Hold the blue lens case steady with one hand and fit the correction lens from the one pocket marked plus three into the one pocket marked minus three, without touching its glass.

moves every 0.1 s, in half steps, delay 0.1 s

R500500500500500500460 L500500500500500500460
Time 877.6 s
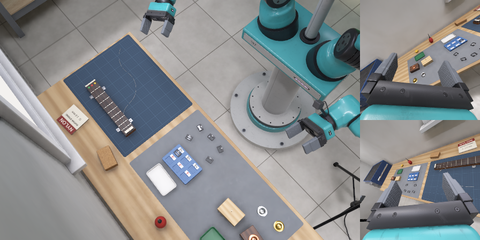C568 R459797454466528410420542543094 L578797346414514452471564571094

R503504492502498501460 L494504500501502498460
R504508480503494503460 L483510501503504497460
R508516458504486506460 L465518499504510493460
R512526439508480509460 L446526499508516488460
R516532421509474509466 L431536498511518485500
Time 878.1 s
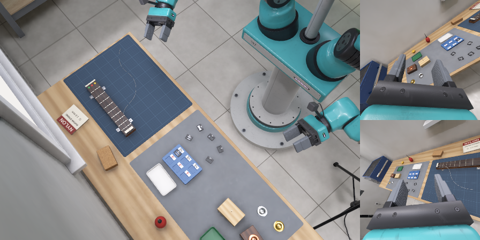C568 R460800448472530409416538538057 L572800346412519457477564574056

R520538410513470511500 L422540499513522481500
R519540403513468513500 L418544498513524479500
R521540404513468513500 L418544498513522481500
R521544404513468513500 L418544500515522482500
R521544404512468515500 L418544500515524480500
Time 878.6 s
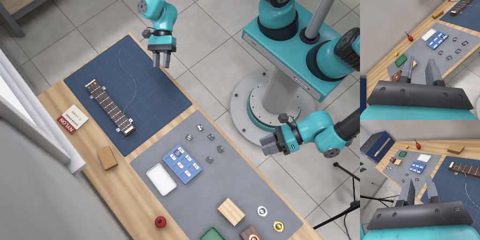C568 R465810425493538408405527518028 L553810345410536476501557582030

R519544405513468513500 L418546498513524479500
R519544405515468513500 L420546499513524481500
R520546408515470513500 L420546499513522481500
R521548406513468513500 L420550499513522479500
R520548408513468513500 L422550499515522480500
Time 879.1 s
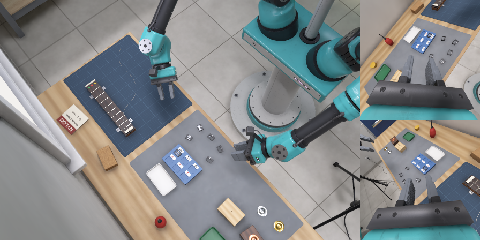C568 R471823396517551415402513488028 L528824345417555505533541585030

R519548411512468515500 L424550500515524482500
R517552411512468515500 L426554501513524481500
R518556413513470513500 L428556501513522481500
R518558415513470513500 L432558501513522481500
R516560421513470513500 L437560500513522481500
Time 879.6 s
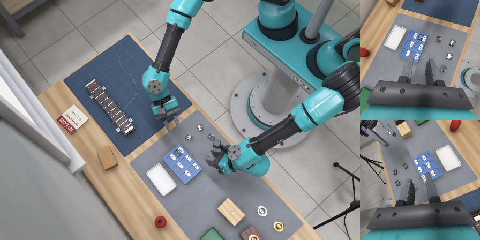C568 R476838372534563430409504459028 L508839344432567531557521579030

R513560430511472512500 L446560499512520483500
R511562441511474512500 L456560500511518485500
R510558457509478509500 L468554502508516488500
R507554473506482508500 L480548502508514490500
R503540486504488506500 L491536501506510494500
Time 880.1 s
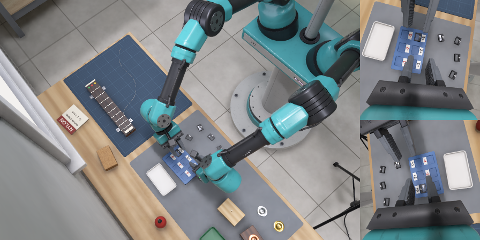C568 R479854356542573447421501438028 L496855344450572548572504569030

R502528494503492503500 L496526499504506495500
R501514498501496503500 L498512499
hold
L502502501
R500500500
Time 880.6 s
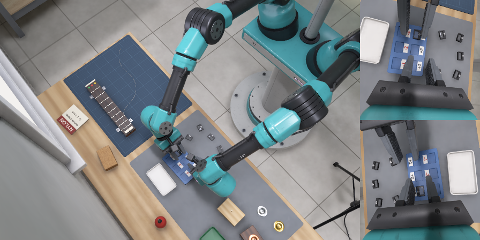C568 R479859355543575451425500434028 L495859344454572552575500566030

L500500500
R501508503 L502504501
R502518507 L505516504
R503526509 L504524506
R502526507 L505524504
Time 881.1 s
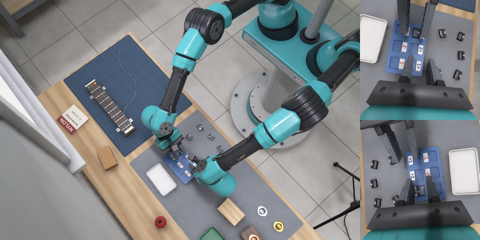C568 R479862356543575451425500434028 L496862345454572552575500566030

R501522503500502500500 L504520501
R500518500 L502518501
R500512500 L500512500
R500508500 L500506500
L500504500
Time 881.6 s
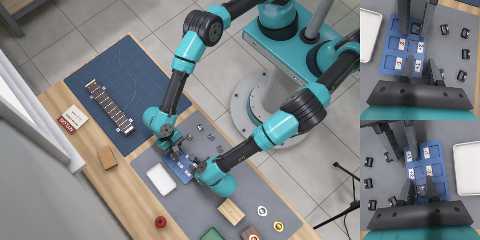C568 R479867356543575450424500435028 L496866345454572552575500566030

R500502500500500500488 L499504502500500500470
hold
hold
hold
hold
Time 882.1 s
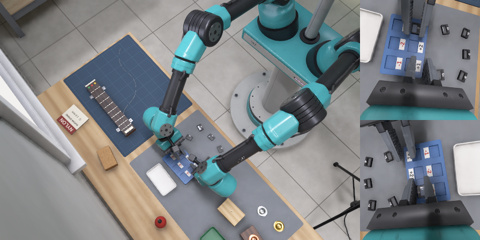C568 R479867356543575450424500435019 L496866345454572552575501566020

R500502500500500500495
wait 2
R500496500
R500488500
R497484497
R490484492
R480488483
R471492473
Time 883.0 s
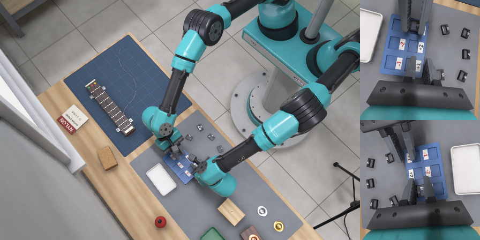C568 R479864356543575450424500435019 L496866345454572552575501566020

R469500473
R472504476
R482508484
R490510492
R496508499
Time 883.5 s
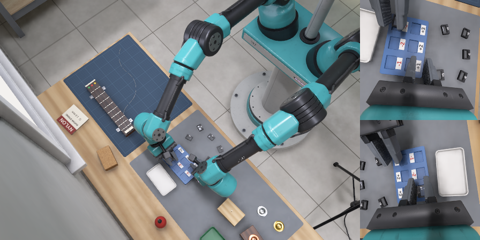C568 R472864350543575450424500435019 L496866345454572552575501566020

R500508500
hold
R500502500
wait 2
R500502500
R500506500
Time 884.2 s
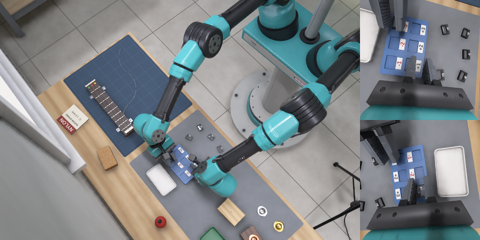C568 R471865349543575450424500435019 L496866345454572552575501566020

R500508500
R500506500
R500504500
R500504500
R500504500
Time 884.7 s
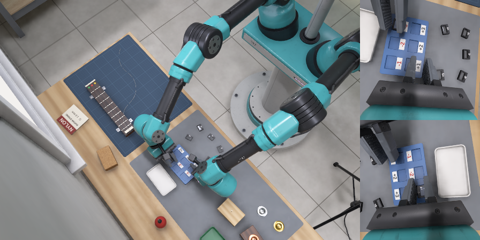C568 R471867349543575450424500435019 L496866345454572552575501566020

hold
hold
R501504498500500500510
R501502498 L500502500501500498510
hold
R502502501 L499500502
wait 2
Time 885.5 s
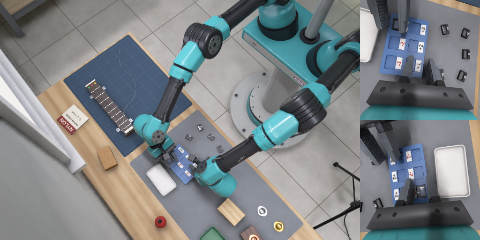C568 R471867349543575450424500435029 L496866345454572552575500566030

R500494500 L500492500
R502484501 L501482498
R501466504500506500500 L505466497498494499500
R499454510502512501531 L509454497499486497530
R496440524502518501500 L523440495497482497500
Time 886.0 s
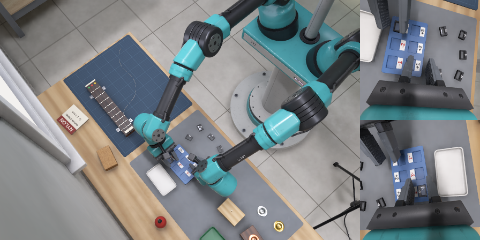C568 R471863350542575450423500436029 L497862345454573551574500568030

R496436539502522501500 L538438494495478496500
R496438551502524501500 L551440492495476496500
R498450558502524501500 L558450492497478495500
R498466550500518500500 L549464493497484497500
R498478537500512500500 L537478496497488497500
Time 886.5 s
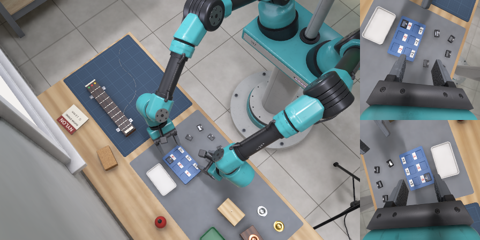C568 R470848361531576443412500453060 L507847343447576538558500581060

R498490518502506501500 L520492496
hold
hold
hold
R500500500
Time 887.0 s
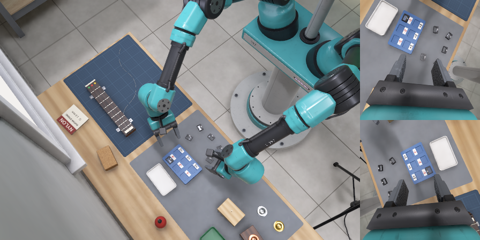C568 R470845366527577442409500458060 L513844343446577535554500584060

hold
hold
L500498500
hold
L500500500
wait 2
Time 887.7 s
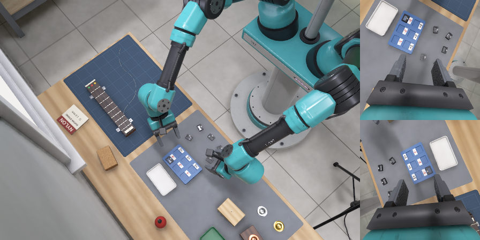C568 R470845366527577442409500458060 L512844343446577535554500584060

hold
hold
hold
hold
hold
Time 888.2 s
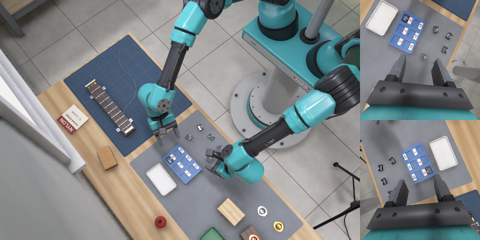C568 R470845366527577442409500458060 L512844343446577535554500584060

done
